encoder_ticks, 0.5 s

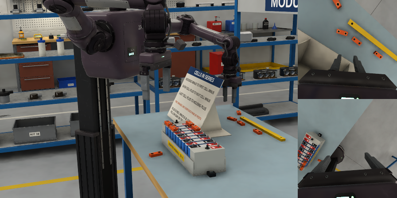R joints 152 55 -147 101 -84 30 121, 455 -378 366, 0 0 -100, 0 -100 0, 110. L joints 109 90 -126 101 -73 -3 -2, 365 484 130, 0 -1 -100, 97 -22 0, 38. Torso joints 863. Base. Camera 1059 -1394 638, -51 82 -24, 85 52 -3
3775,2670,380,3192,1095,2390,3423,110,3287,3068,614,3197,1219,2016,2025,38,863,0,0,2048

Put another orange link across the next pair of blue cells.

3774,2667,380,3189,1094,2392,3422,110,3078,3296,827,3177,1213,2019,1779,38,862,0,0,2048
